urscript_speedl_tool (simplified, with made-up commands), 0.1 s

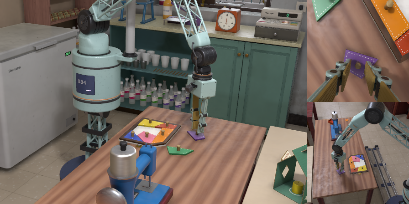R 240 799 1773, 0 100 0, -47 0 88, 36. Camera 851, 1 36 93, 100 -4 0

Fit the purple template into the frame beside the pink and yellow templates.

speedl(in_tool([0.004, 0.000, 0.039, 0.00, 0.00, 0.00]), a=5)
rq_move(254)
